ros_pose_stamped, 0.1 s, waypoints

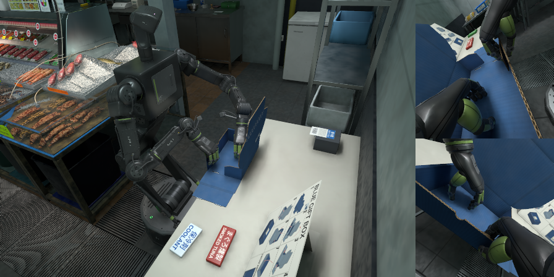R 365 -72 40, 0 1 -100, 100 8 0, 4, tips 15 39 123, 21 59 126, 3 56 124, -12 54 121, -28 55 109. L 449 53 17, -4 -2 -100, -35 94 0, 50, tips 15 -17 124, 21 -81 125, 4 -83 124, -13 -84 121, -27 -86 109. Base. Camera 849 -871 870, -42 68 -60, 88 48 -7
right_pose: {position: {x: 0.3653, y: -0.0725, z: 0.0401}, orientation: {x: -0.676, y: -0.736, z: -0.003, w: 0.004}}
right_gripper: {position: 0.0039}
right_thumb: {thumb_x: 0.0151, thumb_y: 0.0388, thumb_z: 0.1234}
right_index: {index_x: 0.0206, index_y: 0.0590, index_z: 0.1256}
right_middle: {middle_x: 0.0035, middle_y: 0.0564, middle_z: 0.1243}
right_ring: {ring_x: -0.0121, ring_y: 0.0537, ring_z: 0.1214}
right_little: {little_x: -0.0280, little_y: 0.0550, little_z: 0.1094}
left_pose: {position: {x: 0.4491, y: 0.0531, z: 0.0172}, orientation: {x: 0.176, y: -0.984, z: 0.006, w: 0.023}}
left_gripper: {position: 0.0501}
left_thumb: {thumb_x: 0.0154, thumb_y: -0.0167, thumb_z: 0.1241}
left_index: {index_x: 0.0209, index_y: -0.0811, index_z: 0.1254}
left_middle: {middle_x: 0.0042, middle_y: -0.0826, middle_z: 0.1244}
left_ring: {ring_x: -0.0126, ring_y: -0.0835, ring_z: 0.1214}
left_little: {little_x: -0.0272, little_y: -0.0860, little_z: 0.1089}
base: {forward: 0.0000, left: 0.0000, turn_left: 0.000}

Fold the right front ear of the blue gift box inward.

right_pose: {position: {x: 0.3628, y: -0.0720, z: 0.0383}, orientation: {x: -0.678, y: -0.735, z: -0.002, w: 0.005}}
right_gripper: {position: 0.0000}
right_thumb: {thumb_x: 0.0191, thumb_y: 0.0541, thumb_z: 0.1177}
right_index: {index_x: 0.0204, index_y: 0.0483, index_z: 0.1220}
right_middle: {middle_x: 0.0045, middle_y: 0.0514, middle_z: 0.1213}
right_ring: {ring_x: -0.0121, ring_y: 0.0527, ring_z: 0.1214}
right_little: {little_x: -0.0278, little_y: 0.0560, little_z: 0.1094}
left_pose: {position: {x: 0.4470, y: 0.0548, z: 0.0141}, orientation: {x: 0.174, y: -0.984, z: 0.001, w: 0.027}}
left_gripper: {position: 0.0624}
left_thumb: {thumb_x: 0.0150, thumb_y: -0.0060, thumb_z: 0.1241}
left_index: {index_x: 0.0215, index_y: -0.0839, index_z: 0.1251}
left_middle: {middle_x: 0.0041, middle_y: -0.0825, middle_z: 0.1253}
left_ring: {ring_x: -0.0126, ring_y: -0.0829, ring_z: 0.1216}
left_little: {little_x: -0.0271, little_y: -0.0854, little_z: 0.1096}
base: {forward: 0.0001, left: 0.0000, turn_left: 0.000}
